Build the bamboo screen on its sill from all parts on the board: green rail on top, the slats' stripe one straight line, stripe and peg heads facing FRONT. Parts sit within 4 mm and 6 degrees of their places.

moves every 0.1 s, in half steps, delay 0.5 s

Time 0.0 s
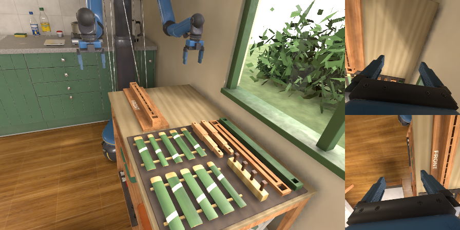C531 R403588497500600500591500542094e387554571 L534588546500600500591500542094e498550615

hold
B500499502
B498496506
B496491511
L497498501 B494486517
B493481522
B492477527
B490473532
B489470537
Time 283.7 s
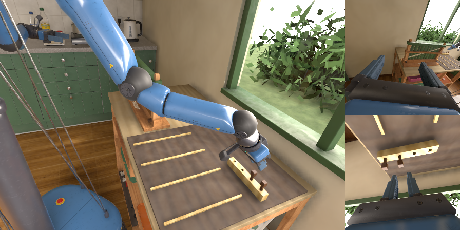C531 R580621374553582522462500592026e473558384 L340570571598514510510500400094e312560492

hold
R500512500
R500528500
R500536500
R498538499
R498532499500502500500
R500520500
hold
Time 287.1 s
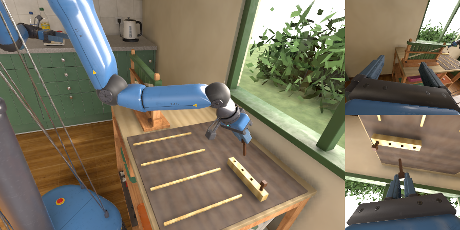C531 R568604390563576516445529578015e452569394 L340570571598514510510500400094e312560492

R470462561483474479500
R470464561485472480500
R469466563484472482500
R471468564484474482500
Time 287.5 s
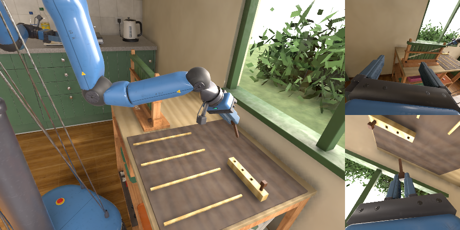C531 R559594403570569518437548561015e440572398 L340570571598514510510500400094e312560492

R470470566484474482500
R467472567484472482500
R467472567485472480500
R467472567484472482500
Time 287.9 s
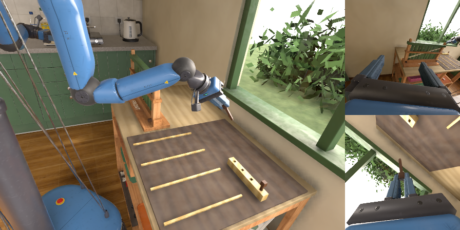C531 R552586417576561524435565540015e431573399 L340570571598514510510500400094e312560492

R465474567484472482500
R461476570486472483500
R461476572486472483500
R459478571484472482500
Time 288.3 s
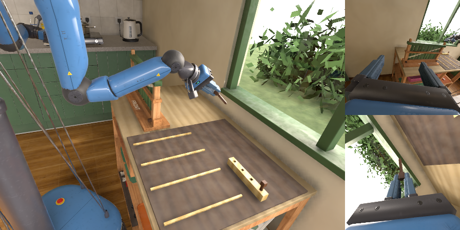C531 R545579431578553533439578518015e425573398 L340570571598514510510500400094e312560492

R454478571484472482500
R452480571486472483500
R448482571486472483500
R443482571484472482500
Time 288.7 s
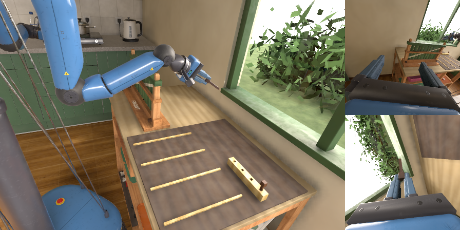C531 R537573447577547543450586496015e421573397 L340570571598514510510500400094e312560492

R442484570483470484500
R437484570483470484500
R433486570483472484500
R429488569483472484500
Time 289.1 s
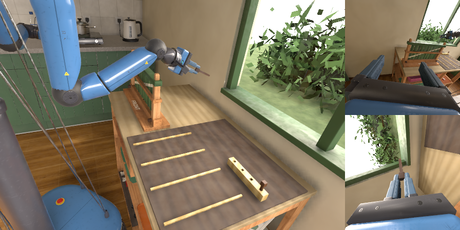C531 R527569463573542554465591476015e419573395 L340570571598514510510500400094e312560492

R425490567483472484500
R422492565482472485500
R418492564481474485500
R415496562481476485500
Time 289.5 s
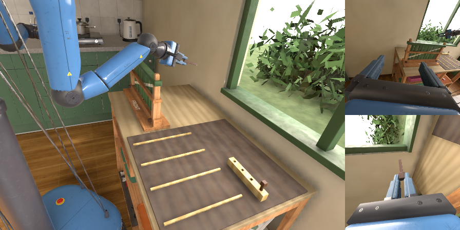C531 R514565479566540564485590458015e420573393 L340570571598514510510500400094e312560492

R413500561480476486500
R412504559478480486500
R411506556477484487500
R413510555479486488500
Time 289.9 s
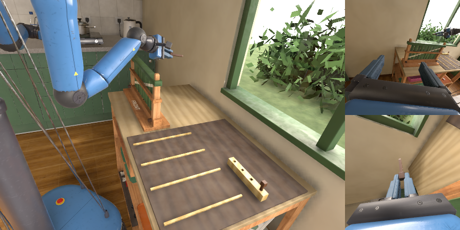C531 R497563494557542571506584445015e422573394 L340570571598514510510500400094e312560492

R413516555477490487500
R415520556476496489500
R418522555478500490500
R421526557479502488500
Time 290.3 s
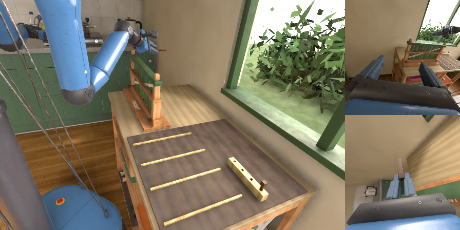C531 R478563507550547572526572435015e426573398 L340570571598514510510500400094e312560492

R422528559477506487500
R426530561477508487500
R428530562478506486500
R434530562479506484500
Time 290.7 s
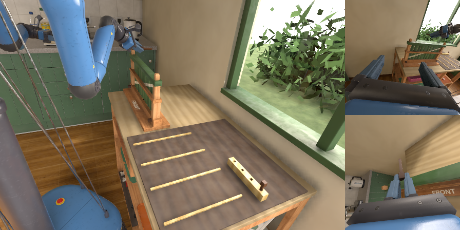C531 R458566520550555567537556426015e426572411 L340570571598514510510500400094e312560492

R440530560477506483500
R448530556477504483500
R457530551479502484500
R468528541478500486500
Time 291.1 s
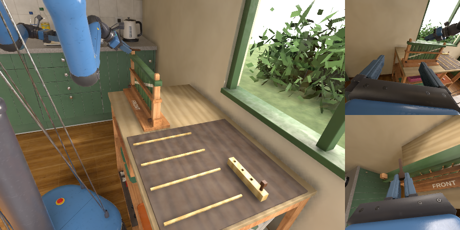C531 R441572533559560554538539416015e420568429 L340570571598514510510500400094e312560492

R477524531482498487500
R485516518486498492500
R492510507491500496500
R498504504496500498500
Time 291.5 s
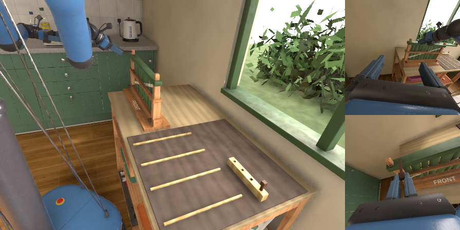C531 R428579547569559541538519409015e410558447 L340570571598514510510500400094e312560492

hold
hold
hold
hold
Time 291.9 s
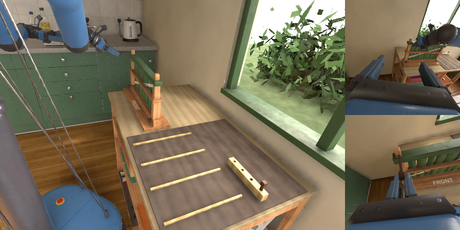C531 R422584554575557533539502408015e404547459 L340570572598514510510500400094e312560492

R504500502
R507498503
R509498504
R512498503
R512498503
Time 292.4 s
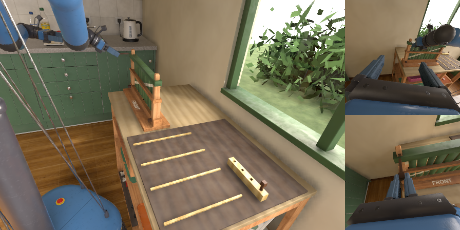C531 R422585555576557532539500408015e404545460 L340570571598514510510500400094e312560492

R510500502
R509500504
R511498505
R512498503
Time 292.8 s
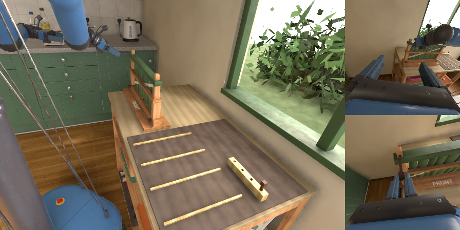C531 R423585555576557532539500408015e404545461 L340570571598514510510500400094e312560492

R510500502
R509500504
R511498505
R512498503
